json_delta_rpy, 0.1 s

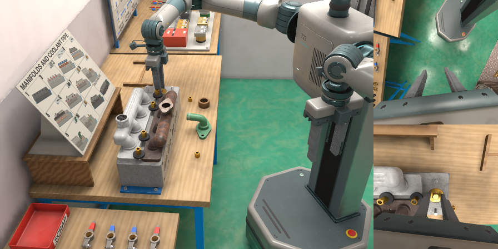R 600 -330 127, -3 -1 -100, -55 -83 2, 32. L 354 403 289, 0 0 -100, -100 2 0, 58. Base. Camera 912 1019 970, -24 -76 -60, -94 33 -4

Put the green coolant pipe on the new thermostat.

{"right": {"position": {"x": -1.5, "y": 2.2, "z": 15.1}, "rotation": {"roll": 0.0, "pitch": 0.0, "yaw": 3.9}}}
